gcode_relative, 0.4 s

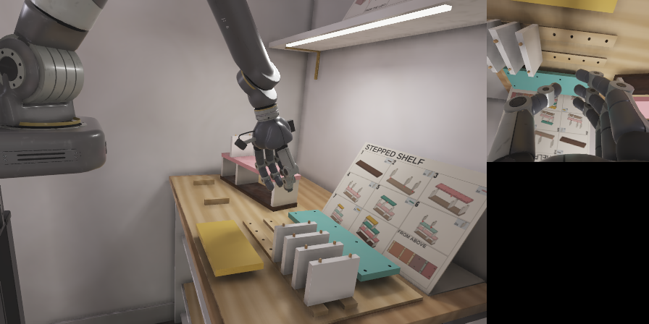R 586 -120 185, 31 -9 -95, 11 99 -6, 22, tips 0 -24 175, 30 22 179, 0 22 178, -30 22 178. Base. Camera 122 -715 419, 48 84 -25, 88 -48 6

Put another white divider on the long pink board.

G91 G1 X-22.2 Y-78.4 Z-19.8 A-1.1 B0.1 C-1.6 S22.3
